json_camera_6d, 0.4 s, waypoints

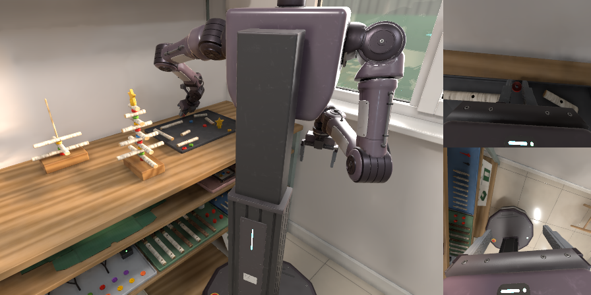R 393 56 1147, 1 89 46, 90 19 -39, 110. L -220 -195 1583, -44 43 78, 74 -32 59, 21. Base. Camera 611, -1 -88 -47
{"right": {"position": [0.393, 0.056, 1.147], "rotation": [0.431, -0.423, 0.797, 0.902, 0.190, -0.388], "gripper": 0.110}, "left": {"position": [-0.220, -0.195, 1.583], "rotation": [-0.512, -0.841, 0.176, 0.736, -0.323, 0.595], "gripper": 0.021}, "base": [0.000, 0.000, 0.000]}

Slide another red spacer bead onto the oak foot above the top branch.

{"right": {"position": [0.393, 0.056, 1.147], "rotation": [0.431, -0.424, 0.796, 0.902, 0.191, -0.387], "gripper": 0.110}, "left": {"position": [-0.315, -0.235, 1.480], "rotation": [-0.624, -0.779, 0.059, 0.558, -0.391, 0.732], "gripper": 0.000}, "base": [0.000, 0.000, 0.000]}
